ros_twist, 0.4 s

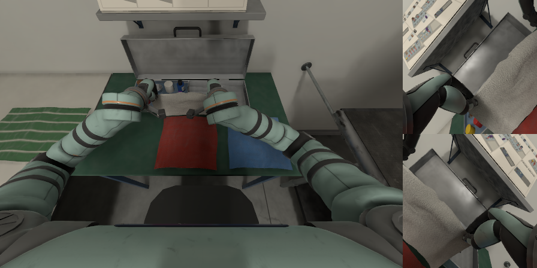R 485 -39 170, 39 1 -92, 92 0 39, 0, tips 12 37 102, 14 48 104, 4 48 104. L 485 163 171, 39 0 -92, -92 1 -39, 0, tips 14 -37 103, 14 -47 105, 3 -46 104. Base. Head 0 54. Camera 133 -6 541, 47 0 -88, 0 -100 0

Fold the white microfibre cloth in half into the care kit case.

right_twist: {linear: {x: 0.000, y: 0.005, z: 0.000}, angular: {x: 0.00, y: 0.00, z: 0.00}}
right_gripper: {position: 0.000}
right_thumb: {thumb_x: 0.000, thumb_y: 0.000, thumb_z: 0.000}
right_index: {index_x: 0.000, index_y: 0.000, index_z: 0.000}
right_middle: {middle_x: 0.000, middle_y: 0.000, middle_z: 0.000}
left_twist: {linear: {x: 0.000, y: 0.005, z: -0.001}, angular: {x: 0.00, y: 0.00, z: 0.00}}
left_gripper: {position: 0.000}
left_thumb: {thumb_x: 0.000, thumb_y: 0.000, thumb_z: 0.000}
left_index: {index_x: 0.000, index_y: 0.000, index_z: 0.000}
left_middle: {middle_x: 0.000, middle_y: 0.000, middle_z: 0.000}
cmd_vel: {linear: {x: 0.000, y: -0.039}, angular: {z: 0.000}}
head: {pan: 0.00, tilt: 0.00}
